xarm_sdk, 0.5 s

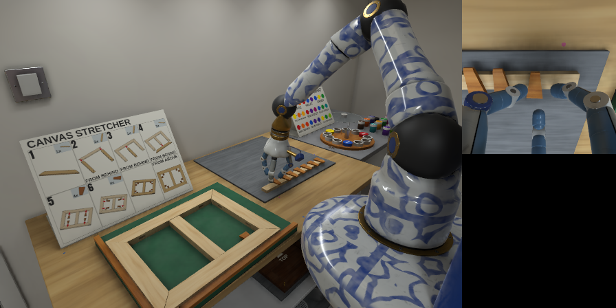R 499 -134 848, 12 0 -99, 51 86 6, 35, tips 0 -25 147, 22 13 147, -22 13 146. Base. Camera -52 533 1325, 69 -59 -42, -66 -75 -2
arm.set_servo_cartesian([499.3, -134.4, 848.0, 176.3, 5.6, 148.6])
arm.set_gripper_position(209)
arm.move_thumb(0.0, -25.4, 146.6)
arm.move_index(22.1, 12.7, 146.6)
arm.move_middle(-22.3, 12.6, 146.4)
base.move(0.0, 0.0, 0.0)

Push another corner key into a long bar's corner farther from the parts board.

arm.set_servo_cartesian([519.8, -142.3, 844.2, 179.0, 0.6, 148.6])
arm.set_gripper_position(208)
arm.move_index(21.6, 13.1, 146.5)
arm.move_middle(-22.4, 12.6, 146.3)
base.move(0.0, 0.1, 0.0)
